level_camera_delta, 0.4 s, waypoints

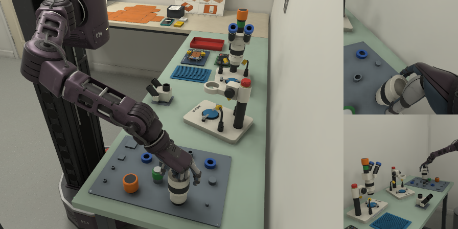R 20 551 485, 0 100 0, 96 0 -28, 78, tips 13 -6 104, 20 84 106, 5 84 105, -8 34 55, -19 34 49. Base. Camera 651, 0 59 81, 100 0 0

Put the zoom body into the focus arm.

R500503500500500500494t500505500i500496500m500495500r500500500l501499501 B500500500
